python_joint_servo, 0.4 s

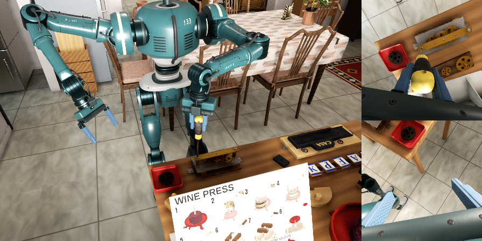R joints 6 110 -42 127 -73 22 -33, 339 -351 177, 36 37 -86, 71 -71 -1, 110. L joints 91 10 -92 78 90 -88 34, 491 -10 241, 1 1 -100, 57 82 1, 33. Torso joints 440. Base. Camera 1154 -261 816, -76 21 -61, 28 96 -1
right.servo_j([0.107, 1.912, -0.730, 2.213, -1.269, 0.387, -0.575])
right.gripper.move(0.110)
left.servo_j([1.584, 0.166, -1.611, 1.359, 1.576, -1.536, 0.587])
left.gripper.move(0.033)
torso.move(0.440)
base.move(0.000, 0.000, 0.000)

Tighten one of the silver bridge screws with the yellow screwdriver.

right.servo_j([0.122, 1.922, -0.730, 2.217, -1.250, 0.397, -0.583])
left.servo_j([1.590, 0.167, -1.618, 1.349, 1.599, -1.524, -0.348])
left.gripper.move(0.000)
torso.move(0.435)
